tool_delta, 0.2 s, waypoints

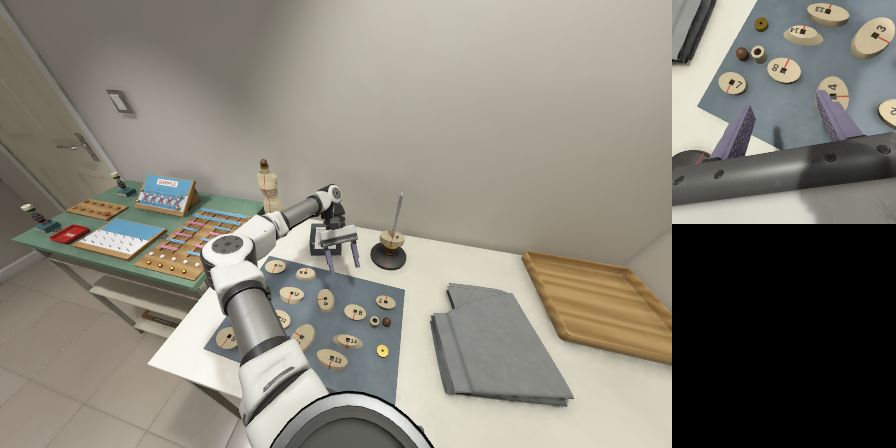R 27 544 440, 22 71 -67, -95 0 -31, 70. Base. Head 9 40. Camera 655, 0 65 76, 100 0 0

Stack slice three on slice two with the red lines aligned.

R515543532480500520500 B500500500
